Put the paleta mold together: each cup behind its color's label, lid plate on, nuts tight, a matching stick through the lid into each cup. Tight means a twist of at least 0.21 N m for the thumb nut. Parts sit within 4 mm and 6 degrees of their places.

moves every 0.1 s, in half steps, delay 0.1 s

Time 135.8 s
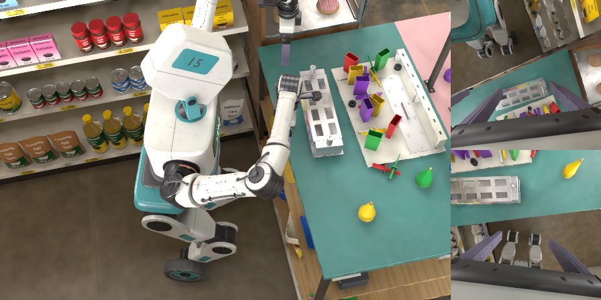C560 R534876480500600500493500400128e513820409 L536856555500600500507500600128e475806596

hold
L500490500
L500476500
L500468500
L500466500
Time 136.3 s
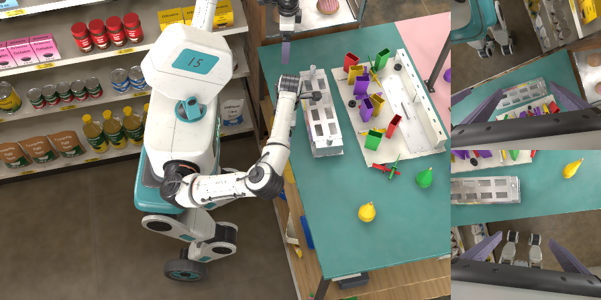C560 R534876480500600500493500400128e513820409 L536853555500600500507500600128e475806595

L500476500
hold
hold
L500500500
R500496500 L500496500
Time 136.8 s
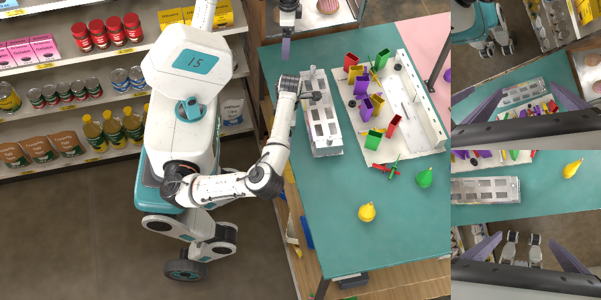C560 R534876480500600500493500400128e513820409 L536849555500600500507500600128e475804593

R500484500e500484500 L500486500e500486500
R500470500e500468500 L500470500e499470502
R500458500e500460500 L498458499e500458500
R500450500e499456502 L500450500e501456496
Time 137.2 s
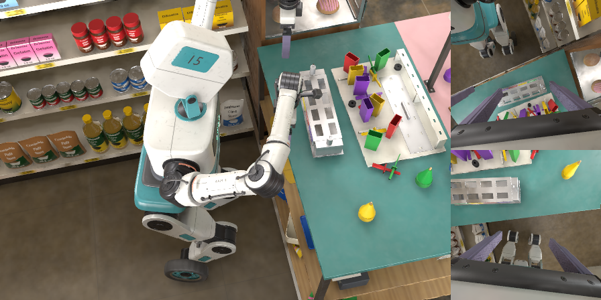C560 R534872480500600500493500400128e513816409 L536845555500600500507500600128e475800593

R500452500e499456502 L500452500e501456496
R500458500e500458500 L500458500e500458500
R500460500e500460500 L500460500e500458500
R500462500e500460500 L500460500e500460500
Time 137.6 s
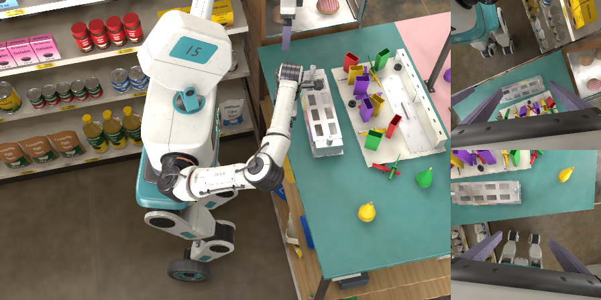C560 R534862480500600500493500400128e513806409 L536834555500600500507500600128e475791592

R500460500e500460500 L500460500e500460500
R500460500e500460500 L500460500e500460500
R500462500e500460500 L500462500e500460500
R500464500e501462498 L500462500e499462502
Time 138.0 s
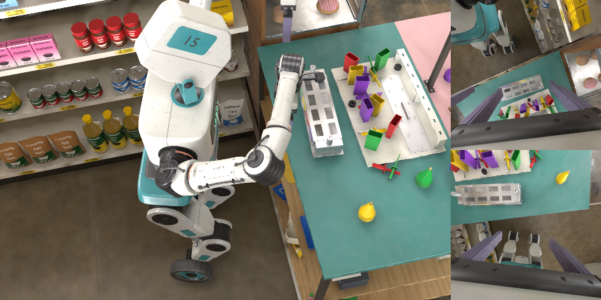C560 R534853480500600500493500400128e513797409 L536825555500600500507500600128e475782592

R500468500e501464498 L500470500e500464504
R500480500e503474497 L500482500e500474504
hold
hold
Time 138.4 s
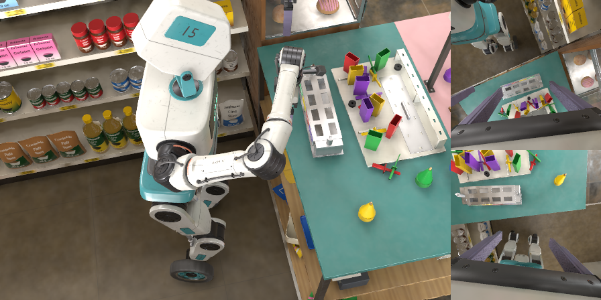C560 R534846480500600500493500400128e513790409 L536819555500600500507500600128e475774593

R500500500
hold
hold
B500500499
B501500494
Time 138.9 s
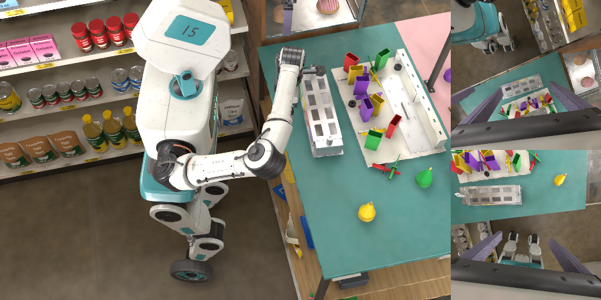C560 R534846480500600500493500400128e513790409 L536819555500600500507500600128e475774593

B502500486
B503500477
R501500498 B504500470
L501500498 B505500463
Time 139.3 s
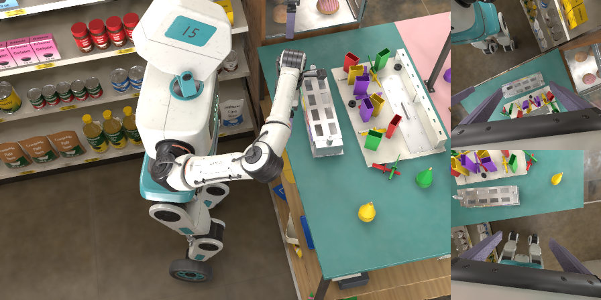C560 R534846477500600500489500401128e511790406 L539819551500600500511500599128e480774592

R501500498 B506500456
B507500450
L502500498 B507499444
B508499439
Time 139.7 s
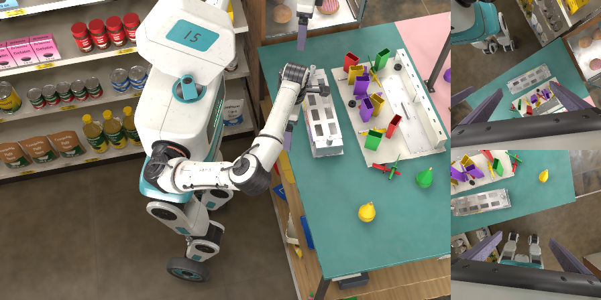C560 R535846464500600500476500403128e503790397 L550819537500600500524500597128e497774585

B509499434
B509500429
L500500498 B509500425
B510499423
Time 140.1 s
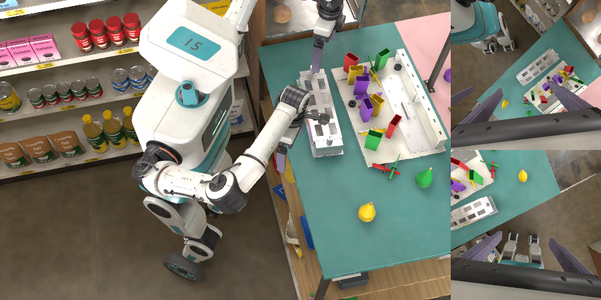C560 R533846444500600500457500410128e488790385 L563819513500600500543500590128e520774570

R498500498 B511499421
B511499420
B511499419
B511499419
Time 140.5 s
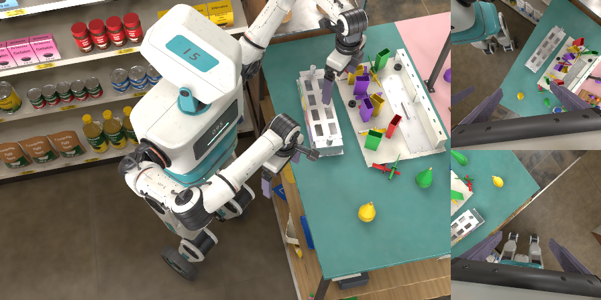C560 R525846422500600500436500423128e467790375 L571819481500600500564500577128e544774547

B510499420
B510499422
B510500425
B510500428
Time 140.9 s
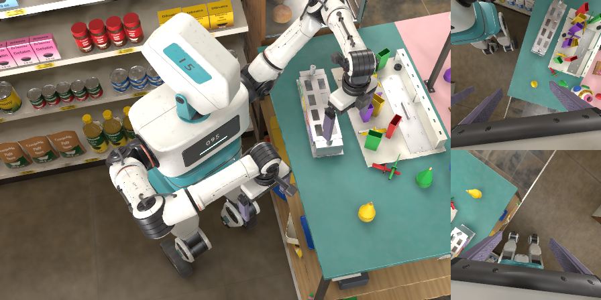C560 R511846402500600500419500441128e444790371 L571819448500600500581500559128e561774519

B509499431
B508499435
R500498500 B508500441
B507500447
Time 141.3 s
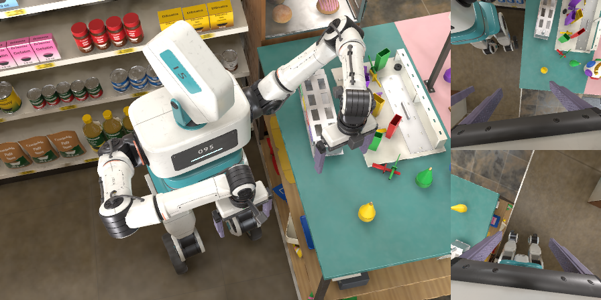C560 R496846388500600500408500460128e424790373 L564819420500600500592500540128e569774491

L503500503 B506500453
B505500460
B505500467
R502500501 B504499474
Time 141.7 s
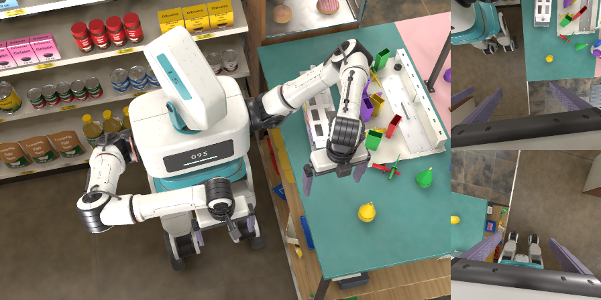C560 R485846380500600500403500474128e410790376 L556819402500600500597500526128e572774472

B502500481
B501500489
L502500504 B499500495
B490500495
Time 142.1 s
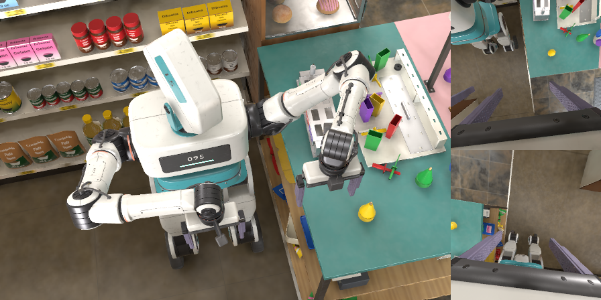C560 R479846377500600500402500480128e405790378 L552819395500600500598500520128e572774464

B477500490
B463500484
B452501478
L498498503 B445502474
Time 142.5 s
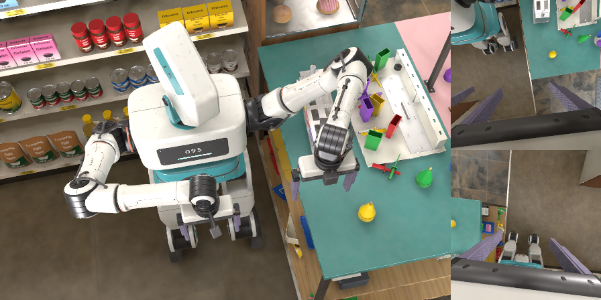C560 R475847386500600500401500483128e401790389 L549819401500600501599500517128e571774470

B441502472
B441501473
B446501475
B453501478
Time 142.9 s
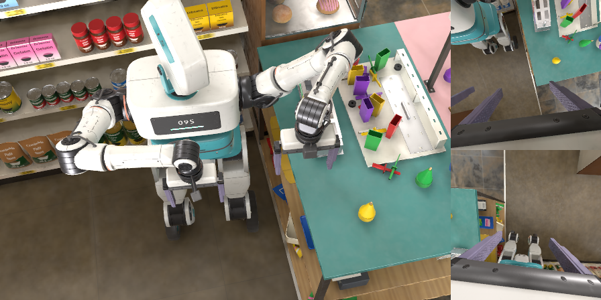C560 R464846410500600500400500492128e390790419 L538819420500600500600500509128e566774485

B464501482
R502502496 B477501488
B490500496
B499500505
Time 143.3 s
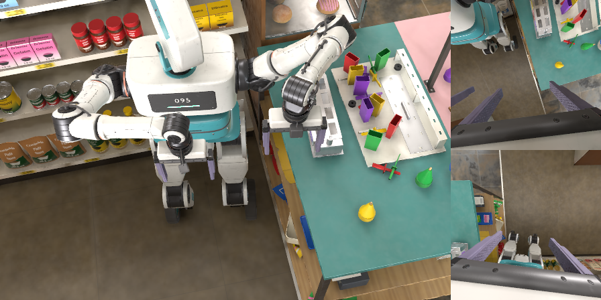C560 R458846427500600500400500497128e385790439 L533818432500600500600500503128e564774496

B502500517
B501500529
L503500504 B499500540
R503498504 B499500550
